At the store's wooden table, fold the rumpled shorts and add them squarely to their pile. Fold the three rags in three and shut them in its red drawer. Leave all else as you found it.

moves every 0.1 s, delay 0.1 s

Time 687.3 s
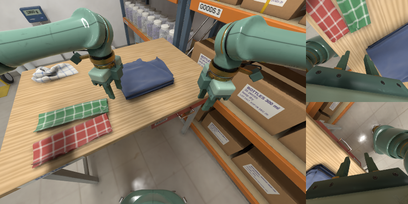C552 R545582313499600500502500400044e613532285 L464582326500600500532500595044e399533294 E500552

B477473440
B480476448
B484480458
B489485468
R499500500500500499500 B493490479
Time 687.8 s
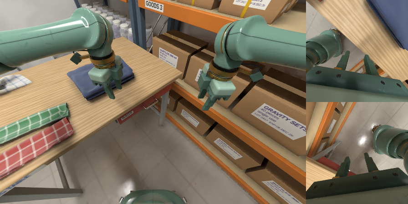C552 R545582313499600500502500400044e612532286 L464582326500600500532500595044e399533294 E500552

B496495490
R498499500
hold
hold
hold
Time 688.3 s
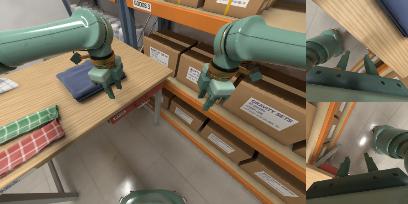C552 R545582313500600500502500400044e613532286 L464582326500600500532500595044e399533294 E500552

hold
hold
hold
hold
R492506503505496502500
